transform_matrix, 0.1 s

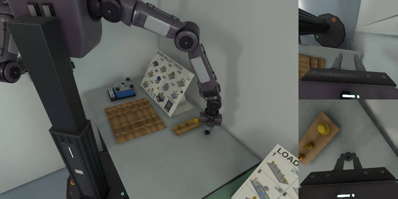R 125 -666 785, 0 0 -100, 6 -100 0, 25. L 228 200 940, 0 0 -100, 70 71 0, 37. Base. Camera -671 -554 1590, 76 21 -61, 24 -97 -2
right matrix: 0.998 0.058 0.001 0.125 0.058 -0.998 -0.001 -0.666 0.001 0.001 -1.000 0.785; gripper: 0.025
left matrix: -0.712 0.702 -0.001 0.228 0.702 0.712 -0.001 0.200 0.000 -0.001 -1.000 0.940; gripper: 0.037
base: 0.000 0.000 0.000

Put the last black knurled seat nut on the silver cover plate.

right matrix: 1.000 0.018 0.000 0.127 0.018 -1.000 0.000 -0.662 0.000 0.000 -1.000 0.823; gripper: 0.000
left matrix: -0.712 0.702 -0.001 0.228 0.702 0.712 -0.001 0.201 0.000 -0.001 -1.000 0.940
